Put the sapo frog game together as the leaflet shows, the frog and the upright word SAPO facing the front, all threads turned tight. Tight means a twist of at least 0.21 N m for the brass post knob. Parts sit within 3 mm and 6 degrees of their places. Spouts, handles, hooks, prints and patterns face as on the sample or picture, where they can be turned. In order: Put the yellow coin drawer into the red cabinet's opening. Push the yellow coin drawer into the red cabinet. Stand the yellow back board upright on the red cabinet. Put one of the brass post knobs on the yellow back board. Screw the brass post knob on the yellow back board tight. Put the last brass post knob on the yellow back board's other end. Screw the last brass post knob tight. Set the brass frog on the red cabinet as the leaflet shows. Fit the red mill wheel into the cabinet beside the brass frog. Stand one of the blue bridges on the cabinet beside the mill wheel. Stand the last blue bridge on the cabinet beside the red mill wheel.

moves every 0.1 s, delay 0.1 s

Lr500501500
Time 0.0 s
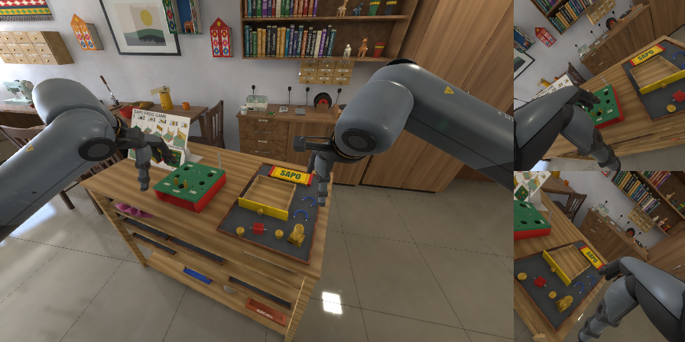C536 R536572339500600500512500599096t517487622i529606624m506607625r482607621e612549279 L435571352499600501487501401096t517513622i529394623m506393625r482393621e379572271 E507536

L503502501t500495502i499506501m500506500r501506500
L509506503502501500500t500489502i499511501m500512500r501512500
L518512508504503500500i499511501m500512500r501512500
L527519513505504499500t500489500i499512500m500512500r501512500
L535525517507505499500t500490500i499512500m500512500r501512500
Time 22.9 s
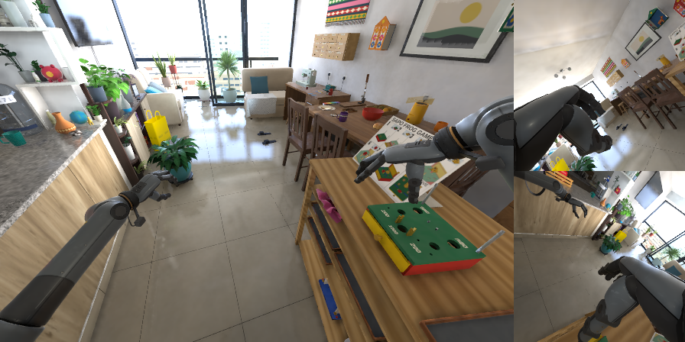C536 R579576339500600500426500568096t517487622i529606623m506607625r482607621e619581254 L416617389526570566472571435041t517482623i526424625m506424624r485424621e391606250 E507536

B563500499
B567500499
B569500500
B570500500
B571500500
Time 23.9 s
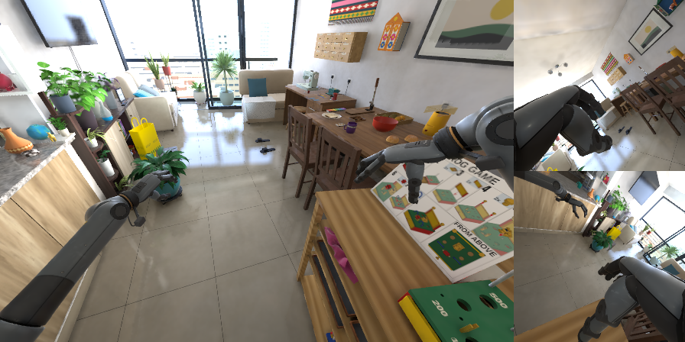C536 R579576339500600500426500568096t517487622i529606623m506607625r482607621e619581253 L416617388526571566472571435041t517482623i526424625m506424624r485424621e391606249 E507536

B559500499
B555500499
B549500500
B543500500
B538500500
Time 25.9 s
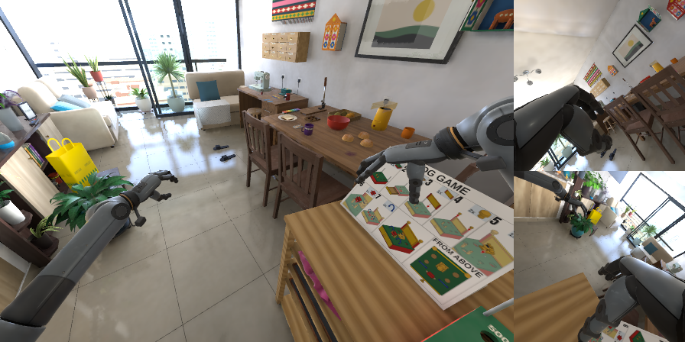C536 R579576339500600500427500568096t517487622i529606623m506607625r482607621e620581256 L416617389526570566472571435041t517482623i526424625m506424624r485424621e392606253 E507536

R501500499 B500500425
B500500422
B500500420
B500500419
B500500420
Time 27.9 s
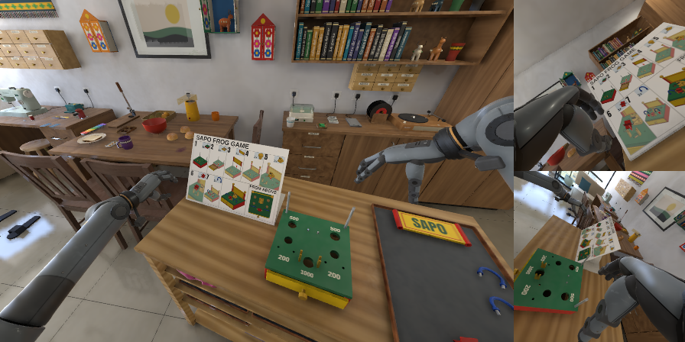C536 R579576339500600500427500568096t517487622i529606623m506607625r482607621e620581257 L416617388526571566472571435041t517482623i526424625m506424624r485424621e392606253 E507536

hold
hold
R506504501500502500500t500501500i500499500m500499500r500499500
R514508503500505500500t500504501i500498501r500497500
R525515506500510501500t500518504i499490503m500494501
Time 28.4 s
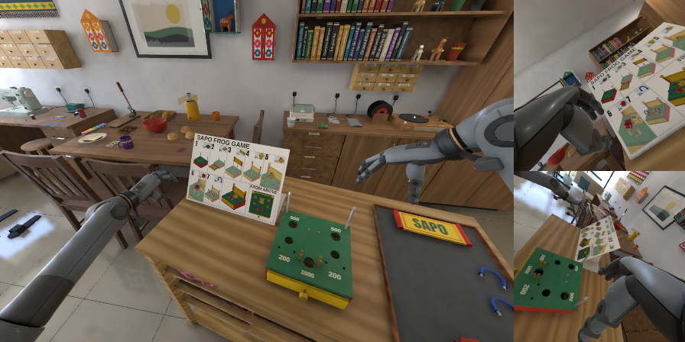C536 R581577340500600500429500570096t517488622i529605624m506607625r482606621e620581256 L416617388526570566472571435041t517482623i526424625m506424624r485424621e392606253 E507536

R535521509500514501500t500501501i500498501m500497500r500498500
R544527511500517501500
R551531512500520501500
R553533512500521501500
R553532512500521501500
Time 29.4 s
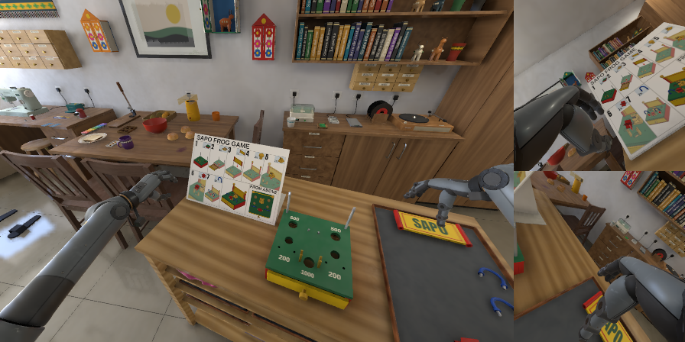C536 R632609352494600501491499600096t517490623i529603625m506603625r482603621e620589245 L416617388526570566472571435041t517482623i526424625m506424624r485424621e392606253 E507536

R552532513501521500500
R549532512501520500500
R546532512501519500500
R536529509501514500500
R526525507501510500500
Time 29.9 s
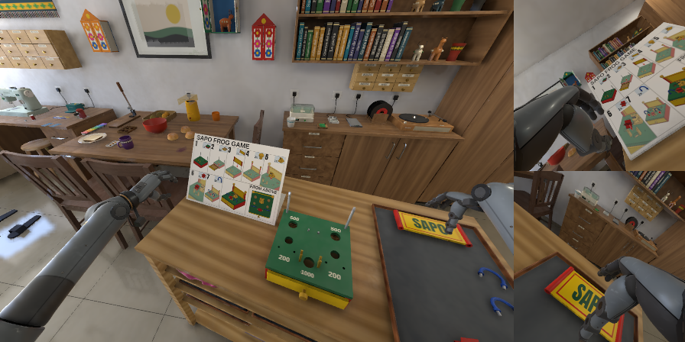C536 R659627358493600503528499596096t517490623i529603625m506603625r482603621e617590253 L416617388526571566472571435041t517482623i526424625m506424624r485424621e391606253 E507536

R514518504501506500500
R505510502501503499500
R501505501
hold
hold
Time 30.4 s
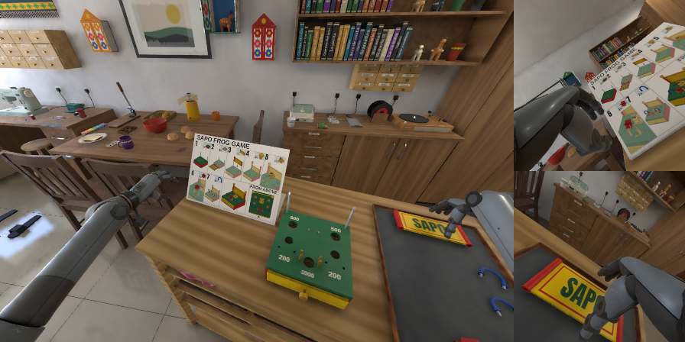C536 R665635359494600505535498593096t517490623i529603625m506603625r482603621e615591258 L416617388526570566472571435041t517482623i526424625m506424624r485424621e392606253 E507536

R500504501499500500500
R500510501
R500515501499500500500
R500517501
R500516501499500500500
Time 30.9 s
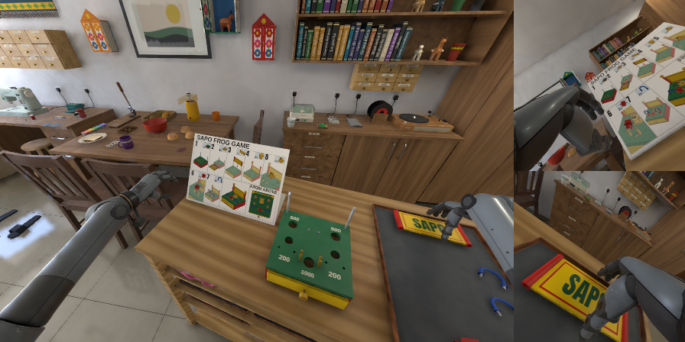C536 R665641360494600503535499594096t517490623i529603625m506603625r482603621e613592260 L416617388526570566472571435041t517482623i526424625m506424624r485424621e392606253 E507536

R500513500
R500510500
R500508499
hold
R500501500
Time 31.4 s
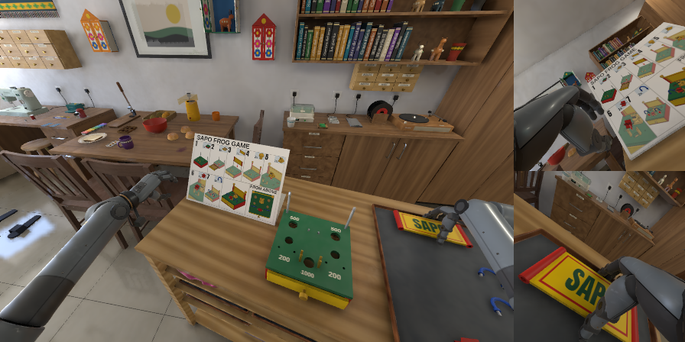C536 R665646360494600503535500594096t517490623i529603625m506603625r482603621e612593261 L416617388526571566472571435041t517482623i526424625m506424624r485424621e392606253 E507536

hold
R500500500
Rt500503501i500498500m500497500r500497500
Rt500505501i500495500m500495500r500495500
Ri500495500m500495500
Ri500495500m500495500r500495500
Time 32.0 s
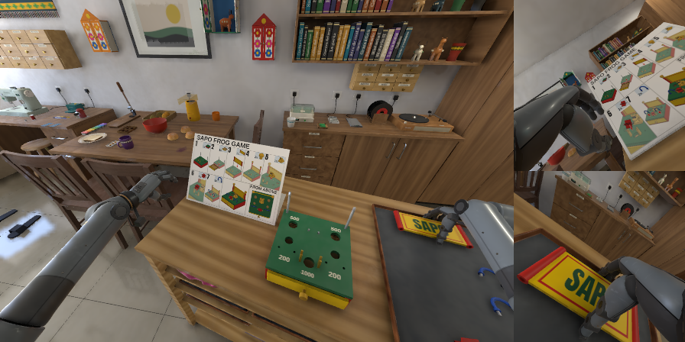C536 R665646360494600503535500594090t517493623i528599625m506600625r483600621e612593261 L416617388526571566472571435041t517482623i526424625m506424624r485424621e392606253 E507536

Rt500498500i500501500m500495500r500495500
Rt500507502i500495501m500498500r500495500
Rt500525504i499486502m500495500r500497500
Rt501542501i498477501m500491500r500495501
Rt501544500i498476501m500488500r500493501
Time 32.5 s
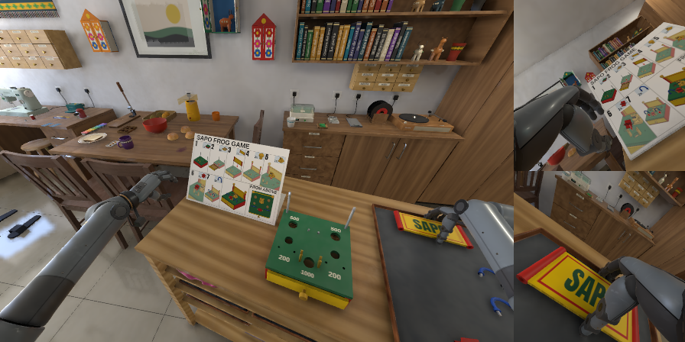C536 R665646360494600502535500594085t517496624i528596625m506597624r483596621e612593261 L416617388526571566472571435041t517482623i526424625m506424624r485424621e391606253 E507536

Rt502544499i498474500m500486500
Rt503542499i498473500
hold
Ri498474500
Lt500503500i500497500m500497500r500497500
R500498500 L505497500498501498500t500508500i501492500m500492500r499492500
R500496500 L513493499496502494500
R500491500 L524487499493503490500
R499487500 L534483499489504486500i500499500r500499500
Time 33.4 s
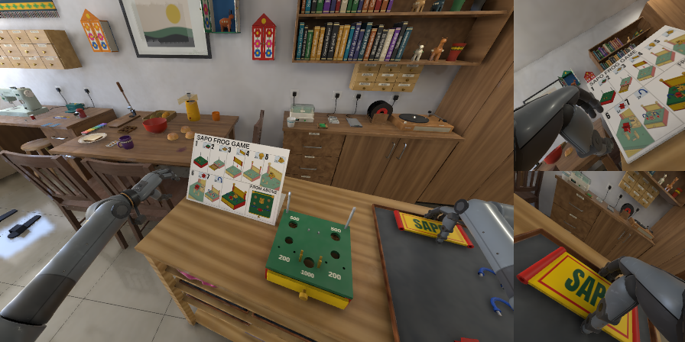C536 R665645360494600502535500594082t516497625i528596625m506597625r483597621e612592261 L420615388532572562475570433055t517489623i527417625m506417624r484417621e392606254 E507536

R495480500502498500500 L542478499486505483500
R490474501504495500500 L548475499484506482500
R480468503507491499500 L550473498483506483500
R469465505510488499500 L550474498482505484500
R460463506514485500500 L551474499481505485500
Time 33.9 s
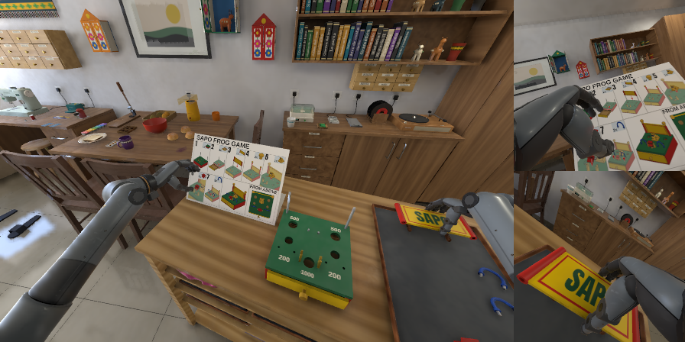C536 R658631361494599510526492596082t516497625i528596625m506597625r483597621e615594253 L446602387560571536487553416057t517490623i527417625m506417624r484416621e397607266 E507536

R455463507517483500500 L551475499481505487500
R452463507518483500500 L552474499481505489500
R452463508518484500500 L552474499481505491500
R452463508519484500500 L552474499481503493500
R452464508520485500500 L552475499481502495500
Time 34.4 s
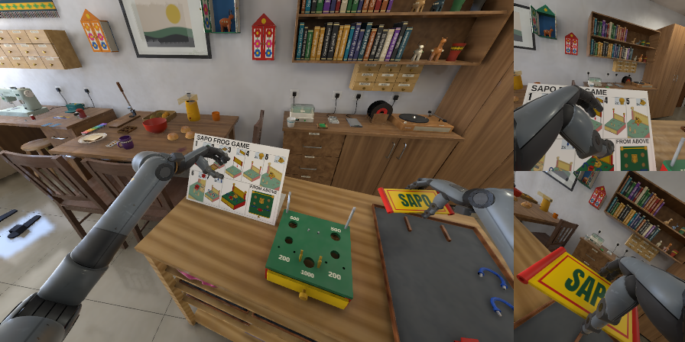C536 R633611366488591539496461592082t516497625i528596625m506597625r483597621e613600244 L475588385576564505488522403057t517490623i527417625m506416624r484416621e406603285 E507536

R452464508520487500500t504541499r500493501 L552474498481501497500
R453464508520488500500 L553474498482500498500
R453464508520489500500 L553474498483499500500
R453465508520490501500 L553474498484497503500
R454466508520491501500 L552474497485495504500
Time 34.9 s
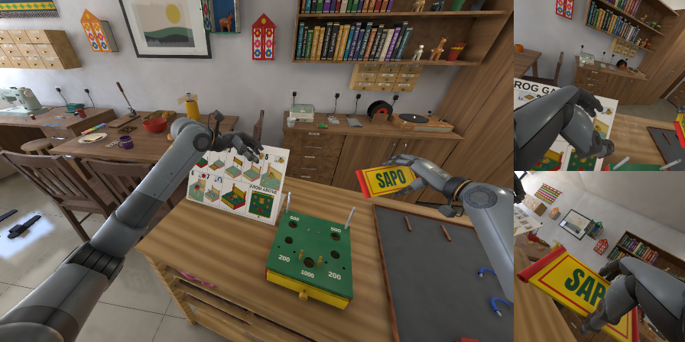C536 R609592371478573564478432570082t517497625i528596625m506596625r483596621e609606244 L502575383579559484487491401057t517490623i527417625m506416624r484416621e418594302 E507536

R454466508520493501500 L553474496486494505500
R458469507518494501500 L553474496487492507500
R465474506515495501500 L553474496489490508500
R475481505511497501500 L554473496491488508500
R485488503507498501500 L552475495493487508500
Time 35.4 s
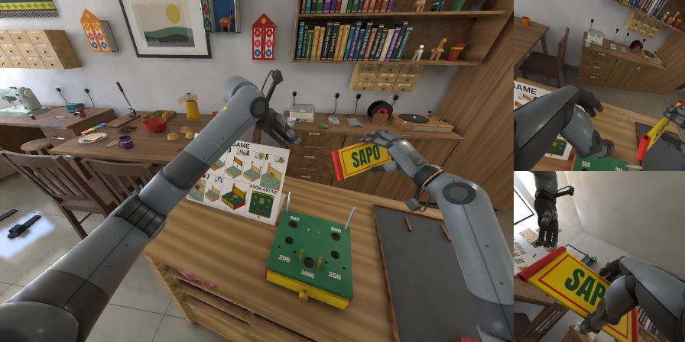C536 R585574376468548582471413539082t517497625i528596625m506596625r483596621e601611250 L531561382575563479503464407057t517490623i527417625m506416624r484416621e441575317 E507536

R493494501 L547482495495488507500
L540490495497490505500
R499499499 L529499496499493503500
L519504497500496502500
L511505499
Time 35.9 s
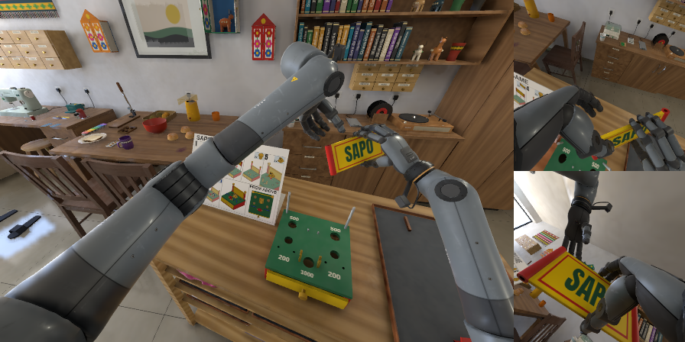C536 R581570378466542584472410533082t517497625i528596625m506596625r483596621e598612252 L554553380571570487526458413057t517490623i527417625m506416624r484416621e463559318 E507536

L506505499
R500500500
hold
hold
hold
Rt501541500i498474500r500494501
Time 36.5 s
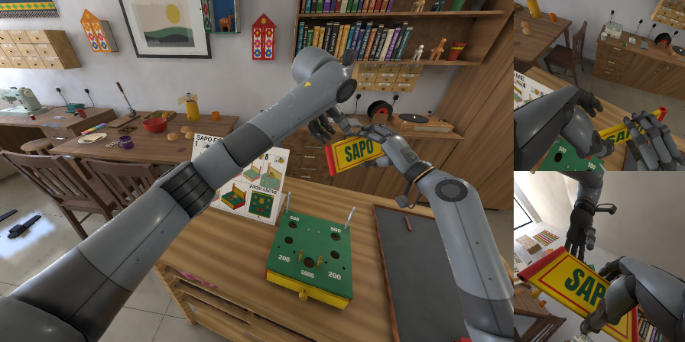C536 R581570378466542584472410534082t517497625i528596625m506596625r483596621e599612252 L558555379570570488527458413057t517490623i527417625m506416624r484416621e466558318 E507536

L502502499t500494500i500505500m500505500r500505500
L507505497499500500500e501497500
Ri498474500r499495500 L513510496i500505500r500505500e503495500
L517514496499500499500t500496500i500505500m500504500r500505500e504498499
L518516496t500496500i500505500m500504500r500505500
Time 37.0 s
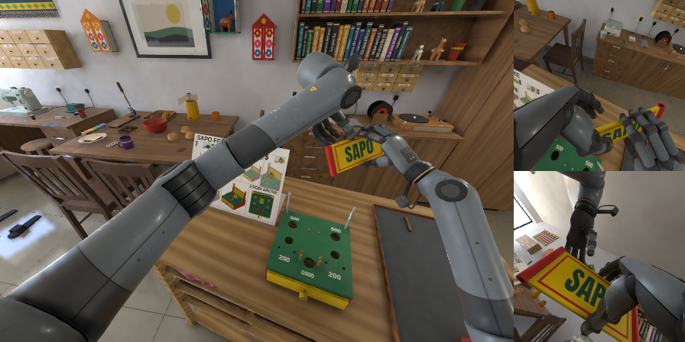C536 R581570378466542584472410534083t516496624i528595625m506596625r483596621e599612252 L562559378571570488527457414046t517485623i526422625m506421624r485422621e467558317 E507536

Rt504541500i498474500r499494501 L515514496499500500500i500505500m500504500r500505500
Ri498474500r499493501 L512511497t500496500i500505500m500504500r500505500
Ri498474500r499493501 L508508498i500505500m500504500r500505500
Ri498474500r499494500 L504505498t500496500i500505500m500504500r500505500
Ri498474500r499495500 L501502499t500496500i500505500m500504500r500505500
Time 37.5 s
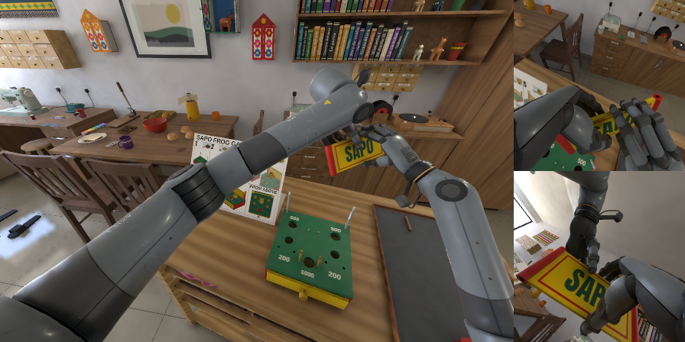C536 R581570378466542584472410534083t517496624i528595625m506596625r483596622e599612252 L569565377571569487527456414034t517479623i526430625m506428624r485430621e471558316 E507536

Ri498474500r499495500 Lt500496500i500505500m500504500r500506500
Ri498474500r499494501 Lt500496500i500505500m500504500r500506500
Ri498474500r499493501 Lt500496500i500505500m500504500r501506500
Ri498474500r499494501 Lt500496500i500505500m500504500r501506500
Ri498474500r499494500 Lt500496500i500505500m500504500r501506500
